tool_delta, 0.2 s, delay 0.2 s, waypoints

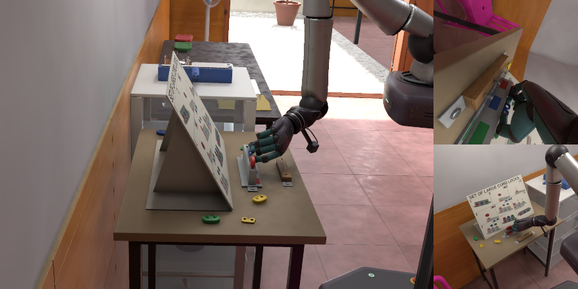R 104 543 1313, -92 39 -5, 7 3 -100, 14, tips 18 27 107, 17 66 108, 6 45 64, -11 43 57, -22 42 51. Base. Camera 1373, 2 37 93, 100 -4 0

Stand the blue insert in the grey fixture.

R500500500500501500504t499497501i499503500m500500500r501501500l501500500 B500500500
